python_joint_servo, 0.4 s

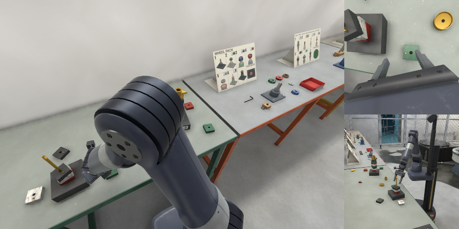R joints -52 33 105 -22 19 34, 371 353 83, 35 25 -90, 59 -80 1, 75. Torso joints 537. Base. Camera 19 134 705, 69 -18 -70, -25 -97 0
arm.servo_j([-0.904, 0.574, 1.830, -0.376, 0.330, 0.598])
arm.gripper.move(0.075)
torso.move(0.537)
base.move(0.000, 0.000, 0.000)

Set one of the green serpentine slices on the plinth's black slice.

arm.servo_j([-0.966, 0.608, 1.888, -0.848, 0.387, 1.423])
